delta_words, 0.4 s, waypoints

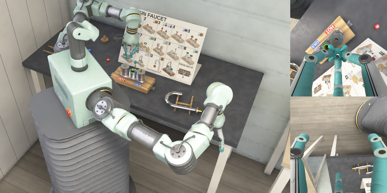R 299 1098 883, 0 100 0, -52 0 85, 142, tips 0 -82 147, 71 41 147, -71 41 147. L -48 1194 1530, -9 100 -2, -78 -5 62, 14, tips 0 16 147, 17 -11 147, -6 -5 143. Base. Camera 2205, 2 71 71, 100 -3 0

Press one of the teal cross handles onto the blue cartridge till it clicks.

R right 1 down 1 near 1t500500500 L right 75 down 9 near 59 tipnear 1 cw 3 tipleft 1 close 14t500486493i485518489m502499499 B500500500
